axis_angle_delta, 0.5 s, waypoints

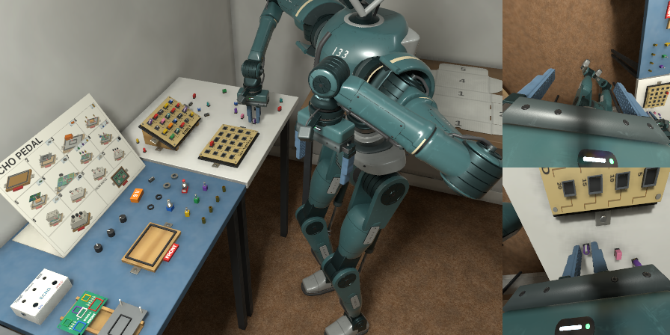R 232 -360 870, 0 1 -100, 84 -54 0, 20. L 292 338 1209, 0 0 -100, 43 -90 0, 110. Base. Camera 628 986 1817, -20 -74 -65, -95 30 -4

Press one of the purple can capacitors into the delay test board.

right position: 0.0 0.0 -0.1; rotation: -0.65 -0.75 0.14 0.8; gripper: 0.0
left position: 0.0 0.0 0.0; rotation: 0.31 0.90 -0.30 0.1
base: 0.0 0.0 0.0
